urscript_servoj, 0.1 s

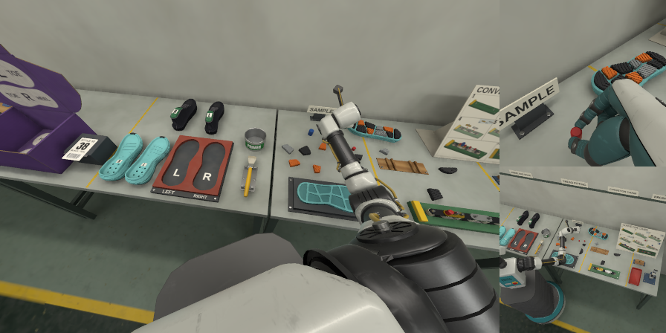R joints 19 42 80 4 -65 101, 532 -618 84, 57 -1 -82, 0 -100 1, 5, tips 15 30 125, 16 56 126, 7 45 62, -10 42 56, -22 41 51. Torso joints 332. Base. Camera 83 -31 601, 53 -21 -82, -35 -94 1
servoj([0.3376, 0.7386, 1.3903, 0.0619, -1.1375, 1.7550])
rq_move(241)
set_thumb([0.015, 0.030, 0.125])
set_index([0.016, 0.056, 0.126])
set_middle([0.007, 0.045, 0.062])
set_ring([-0.010, 0.042, 0.056])
set_little([-0.022, 0.041, 0.051])
set_torso([0.332])
set_base([0.000, 0.000, 0.0000])

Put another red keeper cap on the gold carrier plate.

servoj([0.3373, 0.7384, 1.3913, 0.0615, -1.1379, 1.7553])
rq_move(255)
set_thumb([0.016, 0.043, 0.121])
set_index([0.018, 0.045, 0.122])
set_middle([0.007, 0.045, 0.063])
set_little([-0.021, 0.041, 0.051])
set_base([0.000, 0.001, -0.1116])
